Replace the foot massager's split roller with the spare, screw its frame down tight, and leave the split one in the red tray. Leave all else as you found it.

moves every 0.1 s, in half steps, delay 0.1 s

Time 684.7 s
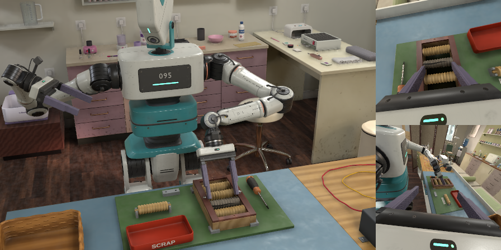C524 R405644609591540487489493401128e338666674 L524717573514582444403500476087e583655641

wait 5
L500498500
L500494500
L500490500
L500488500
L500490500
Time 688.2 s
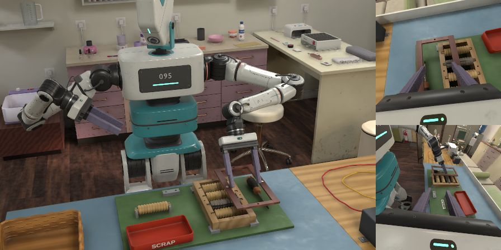C524 R439662595584554498501494400048e342667644 L546709578514582444403500476087e597648660

R565536467500496507500e547526423 L563500515
R573538466500494510500e563536415 L560500513
R581542464500494510500 L557500513
R584544461500494510500 L544500511
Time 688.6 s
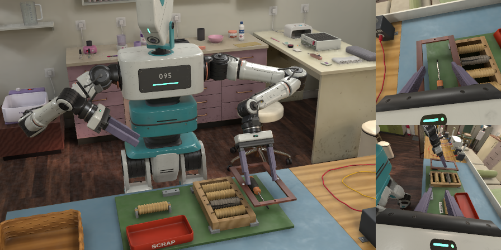C524 R454670588580560502506494400042e351669627 L560709582514582444403500476087e602645673

R584544461499494512500 L525500506
R583546463501494513500 L512500501
R583546463502494511500 L504500501
R583544463500494510500
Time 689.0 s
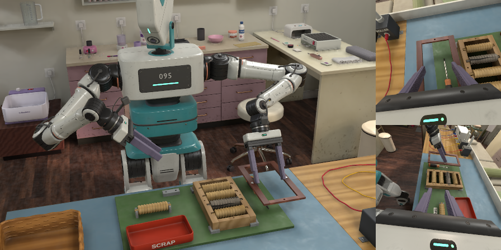C524 R473680581574567507513496401042e369674611 L566709583514582444403500477087e604644679

R583544463499494512500
R582546460499494512500
R582546460500494510500
R581544464500494510500
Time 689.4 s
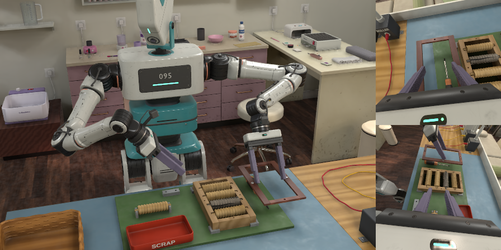C524 R489689574568573511518498402042e389674601 L566709583514582445403500476087e604644679

R581544469499494509500
R574542479500496507500
R567542488499498504500
R563540498499500502500 L500498500
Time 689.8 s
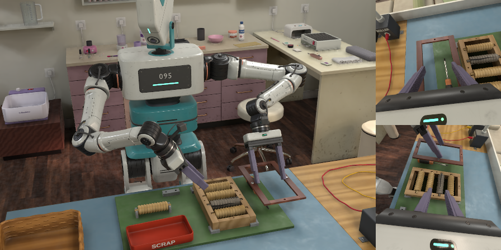C524 R509700566561578515524500403042e409671596 L566709583514582445403500476087e604644679

R559538507
R552532510
R544528511
R531522507
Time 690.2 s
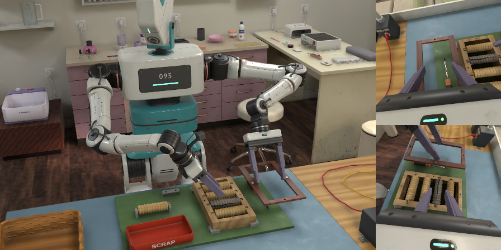C524 R522708567560579515524500403042e420671597 L566709583514582445403500476087e604644679

R519512504
R509506501
hold
hold
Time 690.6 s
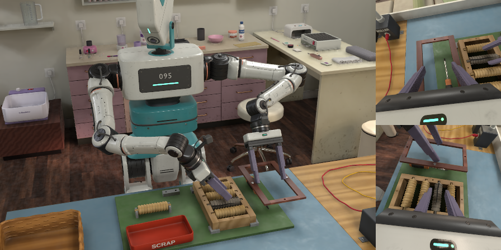C524 R526711569560579515524500403042e424672598 L566709583514582444403500476087e604644679

hold
R500502500
R500508500
R499518502e504512508
R499524502
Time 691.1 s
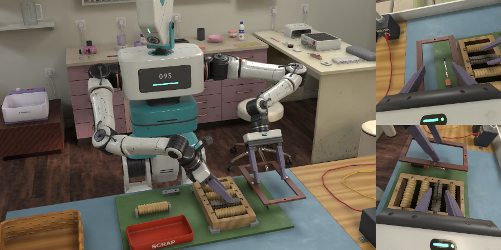C524 R527713569560579515524500403042e424672598 L566709583514582444403500476087e604644679

R500530500
R500532500
R500528500
R500522500
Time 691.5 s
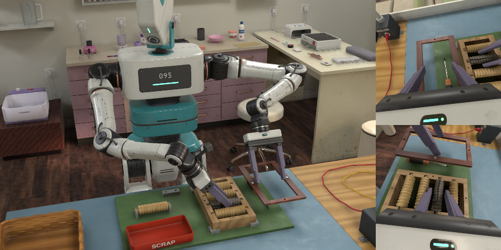C524 R527719569560579515524500403042e424675600 L566709583514582445403500476087e604643679

R500514500
R500510500
hold
hold
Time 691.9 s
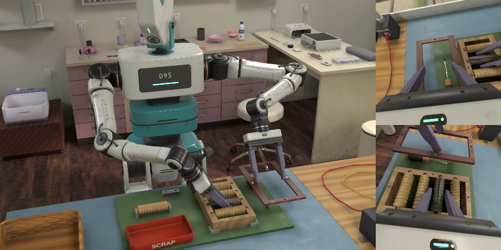C524 R527722569560579515524500403042e424676601 L566709583514582445403500476087e604643679

R500500500500500500496
hold
hold
R500498500500500500496
hold
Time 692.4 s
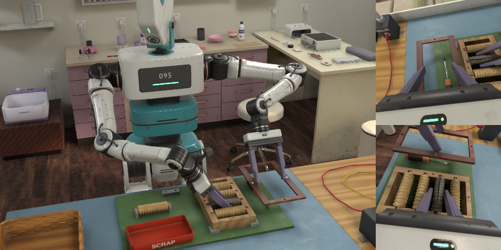C524 R527723569560579515524500403038e424677601 L566709583514582444403500476087e604643679

R500500500500500500496
hold
R499500502500500500496
hold
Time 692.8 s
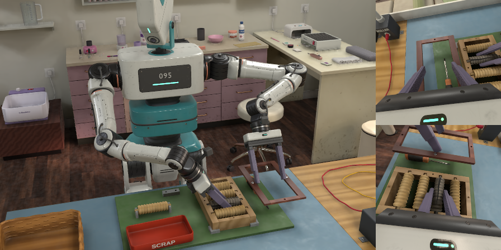C524 R527722569560579515524500403032e424676601 L566709583514582444403500476087e604643679

R500500500500500500496
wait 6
R500498500
R500494500
R498482499
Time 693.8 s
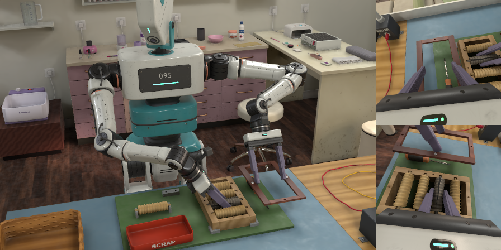C524 R527722569560579515524500403031e424676601 L566709583514582445403500476087e604643679

R498470499
R495458497
R487452494
R471454482
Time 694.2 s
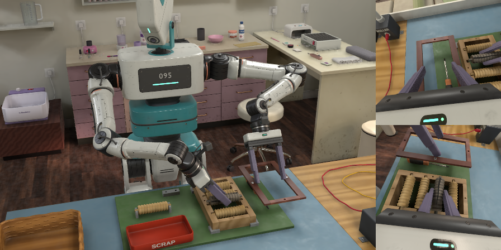C524 R526716569560579515524500403031e423674600 L566709583514582444403500476087e604643679

R455464470
R436480459500498500500
R421492452
R415498447
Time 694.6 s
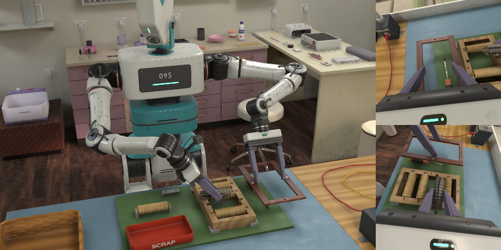C524 R516708562560579515524500403031e417671597 L566709583514582444403500476087e604643679

R415502447e463496496
R416500446
R415500447
R413500446
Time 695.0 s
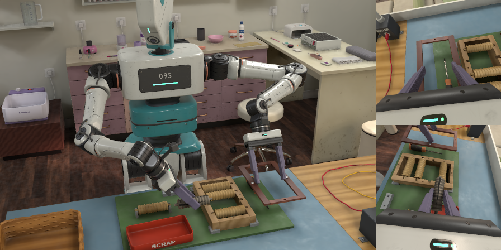C524 R498708550560579515525500403031e408669595 L566709583514582445403500476087e604644679

R418504447
R431514456
R447524465
R463538476
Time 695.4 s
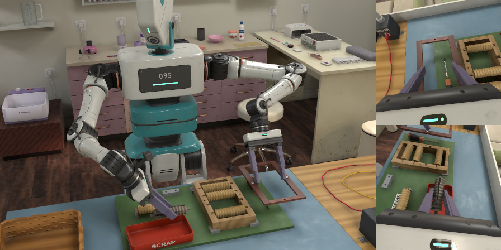C524 R480710539560578515525500403031e403665594 L566709583514582444403500476087e604643679

R479550488
R493552495
R498546499
R500534500
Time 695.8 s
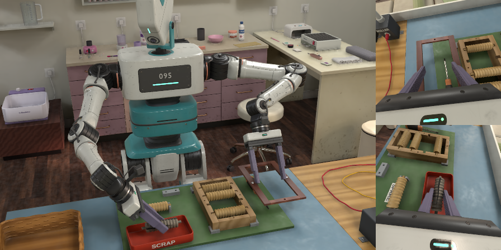C524 R474719535560579515525500403031e405666594 L566709583514582445403500476087e604643679

R500522500
R500512500
R500506500
hold
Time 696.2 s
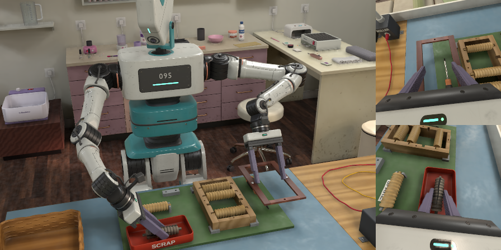C524 R474725535560579515524500403031e406667595 L566709583514582445403500476087e604643679

hold
hold
R500502500500500500512
hold
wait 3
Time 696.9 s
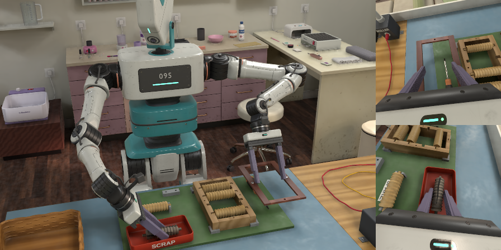C524 R474725535560579515524500403043e406667595 L566709583514582444403500476087e604643679

hold
R502500501
R502492501
R500480500
R499460502
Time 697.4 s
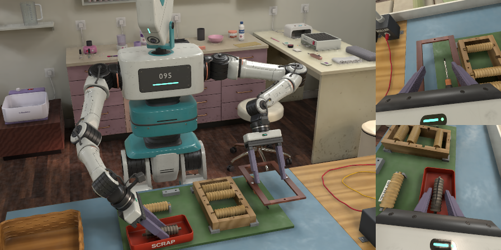C524 R475724535560579515525500403043e406667595 L566709583514582445403500476087e604644679

R498450503
R493450517
R489458534
R479474554
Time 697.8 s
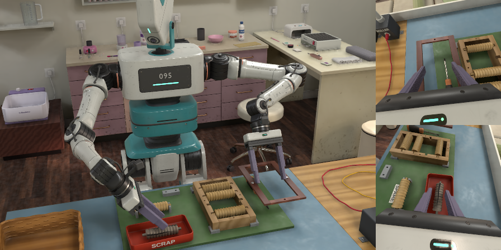C524 R473714538560579515524500403043e401666595 L567709583514582444403500476087e604643679

R474490572e430540536
R470498581
R469502586
R472504578
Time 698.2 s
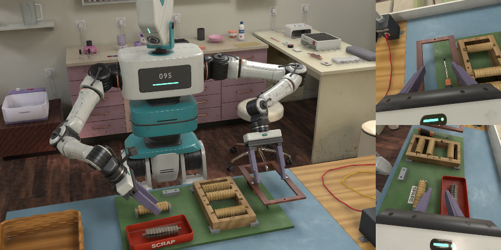C524 R467711554560579514524499403043e385673602 L566709583514582444403500476087e604644679

R477504564
R485502546
R490500527
R496500512
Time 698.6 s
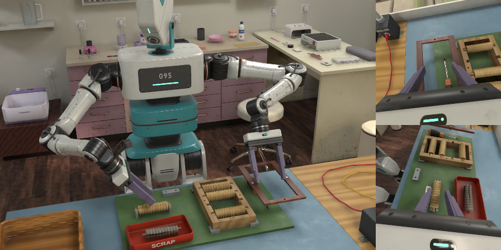C524 R463712566560579514524499403043e373676610 L566709583514582444403500476087e604643679

hold
hold
R502506501
R503512502
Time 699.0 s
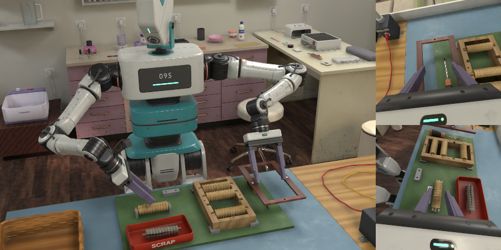C524 R462712567560579515524500403043e372676611 L566709583514582445403500476087e604643679

R506522502
R509530501
R509534501
R506536502
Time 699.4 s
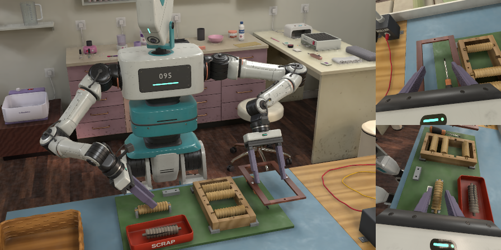C524 R464718568560579515525500403043e373678611 L566709583514582445403500476087e604643679

R503532502
R502526501
R501518498
R500512500
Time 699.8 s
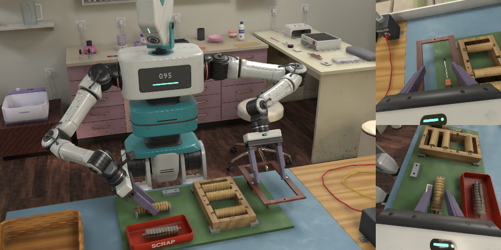C524 R465724568560579515525500403043e374680613 L566709583514582444403500476087e604643679

hold
hold
R500500500500500500496
hold
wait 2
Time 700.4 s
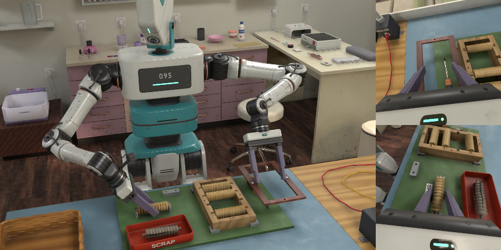C524 R465725568560579515525500403043e374681613 L566709583514582444403500476087e604643679

R500500500500500500496
hold
R500500500500500500496
hold
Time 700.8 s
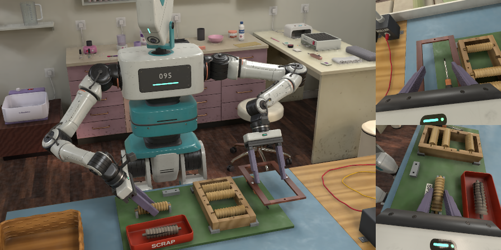C524 R465725568560579515525500403032e374681613 L566709583514582444403500476087e604643679

R500500500500500500496
hold
R500498500500500500496
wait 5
R500498500
R500492500
R499480502
